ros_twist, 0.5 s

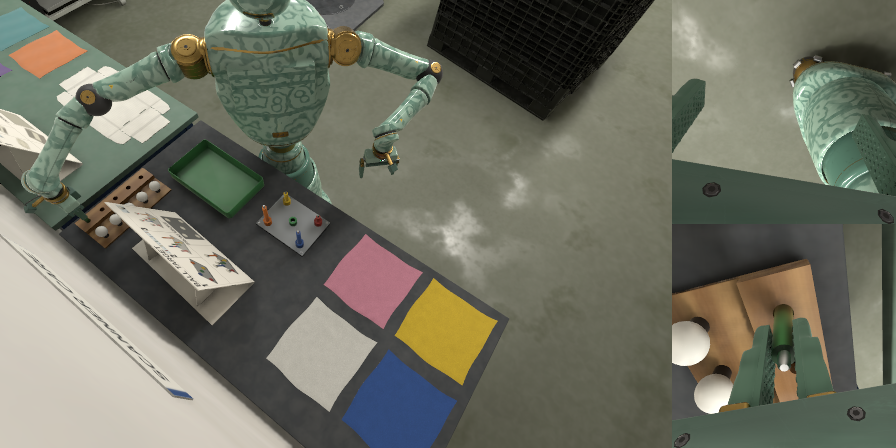R 337 -723 73, -1 0 -100, -71 -70 0, 15. L 322 340 100, 0 0 -100, 0 -100 0, 110. Base. Camera 1107 8 1227, -46 11 -88, 16 99 4

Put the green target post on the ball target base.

right_twist: {linear: {x: -0.001, y: 0.010, z: 0.110}, angular: {x: 0.00, y: 0.00, z: 0.00}}
right_gripper: {position: 0.000}
left_twist: {linear: {x: 0.000, y: 0.000, z: 0.000}, angular: {x: 0.00, y: 0.00, z: 0.00}}
left_gripper: {position: 0.110}
cmd_vel: {linear: {x: 0.000, y: 0.000}, angular: {z: 0.000}}
